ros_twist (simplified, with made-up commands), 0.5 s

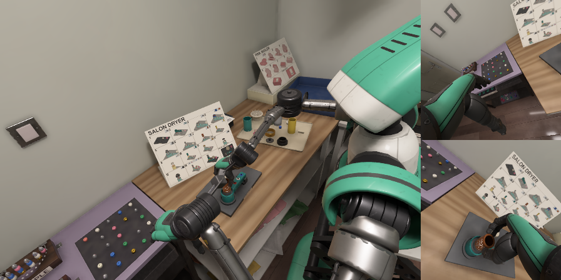R 513 100 131, 1 0 -100, 97 -26 1, 34, tips 15 22 125, 24 70 125, 6 72 125, -10 43 56, -22 42 51. L 446 429 278, 0 0 -100, -100 0 0, 96, tips 15 12 123, 21 -106 124, 4 -106 125, -13 -107 122, -28 -104 102. Base. Camera 164 602 799, 49 -64 -59, -84 -52 -15

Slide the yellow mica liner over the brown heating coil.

right_twist: {linear: {x: -0.002, y: 0.001, z: 0.054}, angular: {x: 0.00, y: 0.00, z: 0.00}}
right_gripper: {position: 0.045}
right_thumb: {thumb_x: 0.000, thumb_y: -0.007, thumb_z: 0.000}
right_index: {index_x: 0.000, index_y: 0.009, index_z: 0.000}
right_middle: {middle_x: 0.000, middle_y: 0.009, middle_z: 0.000}
right_ring: {ring_x: 0.000, ring_y: -0.004, ring_z: 0.016}
right_little: {little_x: -0.001, little_y: -0.002, little_z: 0.008}
left_twist: {linear: {x: 0.000, y: 0.000, z: 0.000}, angular: {x: 0.00, y: 0.00, z: 0.00}}
left_gripper: {position: 0.096}
left_thumb: {thumb_x: 0.000, thumb_y: 0.000, thumb_z: 0.000}
left_index: {index_x: 0.000, index_y: 0.000, index_z: 0.000}
left_middle: {middle_x: 0.000, middle_y: 0.000, middle_z: 0.000}
left_ring: {ring_x: 0.000, ring_y: 0.000, ring_z: 0.000}
left_little: {little_x: 0.000, little_y: 0.000, little_z: 0.000}
cmd_vel: {linear: {x: 0.000, y: 0.000}, angular: {z: 0.000}}
